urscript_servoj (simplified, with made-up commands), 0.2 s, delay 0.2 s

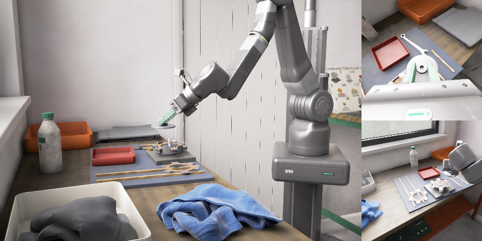R joints 48 32 109 -90 34 -55, 327 -484 119, -7 -75 -66, -100 9 0, 27. Torso joints 310. Camera 1455 -118 312, -95 -26 -16, -26 97 -1
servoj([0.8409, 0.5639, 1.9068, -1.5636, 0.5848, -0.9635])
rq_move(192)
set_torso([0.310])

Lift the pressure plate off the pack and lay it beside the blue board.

servoj([0.9767, 0.5943, 1.8995, -1.6306, 0.5699, -0.9151])
rq_move(254)
